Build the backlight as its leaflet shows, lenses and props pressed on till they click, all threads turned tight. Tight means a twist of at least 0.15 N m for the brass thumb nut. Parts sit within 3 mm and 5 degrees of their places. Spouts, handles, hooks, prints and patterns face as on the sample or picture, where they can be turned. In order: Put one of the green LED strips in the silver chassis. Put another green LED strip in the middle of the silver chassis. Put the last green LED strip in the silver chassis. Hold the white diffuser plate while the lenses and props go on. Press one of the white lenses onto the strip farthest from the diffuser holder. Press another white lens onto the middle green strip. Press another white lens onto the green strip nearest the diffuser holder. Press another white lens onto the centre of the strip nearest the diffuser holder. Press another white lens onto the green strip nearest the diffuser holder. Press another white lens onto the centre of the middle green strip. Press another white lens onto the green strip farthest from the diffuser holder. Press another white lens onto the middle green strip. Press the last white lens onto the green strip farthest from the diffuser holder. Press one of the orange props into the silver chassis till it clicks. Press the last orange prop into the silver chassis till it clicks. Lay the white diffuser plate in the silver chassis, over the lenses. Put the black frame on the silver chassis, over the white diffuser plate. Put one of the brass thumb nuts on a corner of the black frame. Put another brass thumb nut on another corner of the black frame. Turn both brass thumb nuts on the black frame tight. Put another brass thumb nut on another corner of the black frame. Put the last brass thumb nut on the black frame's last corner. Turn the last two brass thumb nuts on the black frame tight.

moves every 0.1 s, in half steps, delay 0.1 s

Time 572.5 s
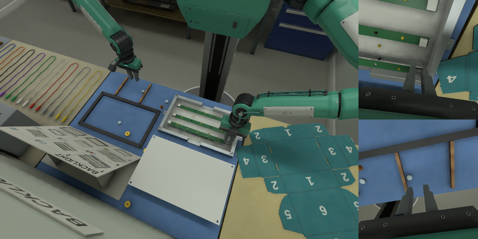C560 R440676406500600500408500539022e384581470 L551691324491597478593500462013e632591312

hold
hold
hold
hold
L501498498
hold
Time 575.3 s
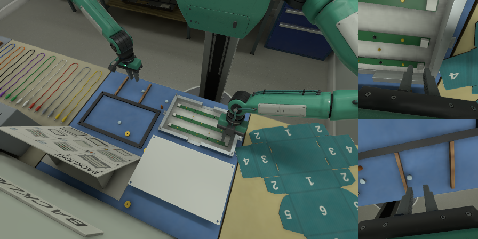C560 R440676406500600500408500539022e384581470 L548690324494595468589490455022e626593310

L454482485452542472500e394520488
L454480487451542471500e404532498
L455480489451542471500e399522500
L453480489451542471500e396510502
L452478486451542471500e413516509
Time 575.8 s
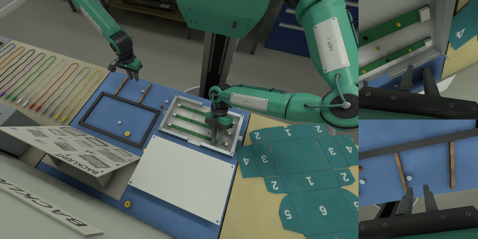C560 R439676406500600500408500539022e384581470 L536685321498574433560447440022e599598307

L451478490451542471500e436530515
L450478492451542471500e456538517
L449476494451542471500e472538516
L449478496452542472500e482536515
L449478496454542472500e489530513
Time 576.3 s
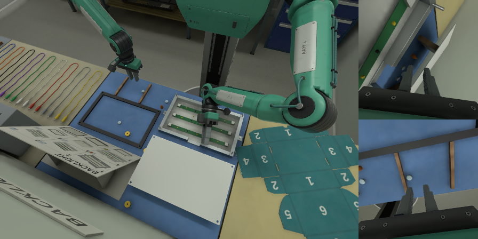C560 R439676406500600500408500539022e384581470 L522680317483540410520412457022e583605311

L457486496459536476500e496526511
L471500499470526484500e501526511
L483508501482516490500e503522509
hold
L499500502498502499500
